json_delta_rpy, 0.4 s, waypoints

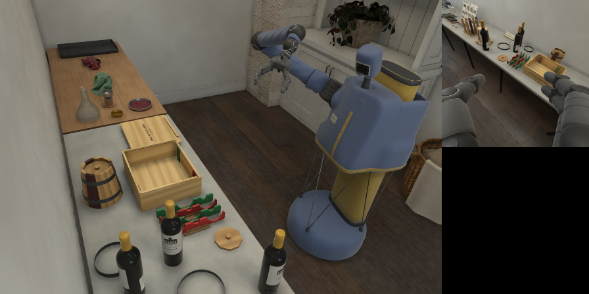R 620 -11 433, 63 61 -49, 74 -67 11, 117, tips 0 -73 177, 15 67 178, -15 67 178. Base. Camera 1274 1327 1101, -25 -77 -59, -96 27 5

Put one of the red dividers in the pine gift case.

{"arm": {"position": {"x": -1.4, "y": 0.7, "z": 1.5}, "rotation": {"roll": 0.0, "pitch": -0.1, "yaw": 0.0}, "grip": 0.58, "thumb": {"thumb_x": 0.0, "thumb_y": 12.6, "thumb_z": 0.0}, "index": {"index_x": 0.0, "index_y": -19.1, "index_z": -0.1}, "middle": {"middle_x": 0.0, "middle_y": -19.1, "middle_z": -0.1}}}
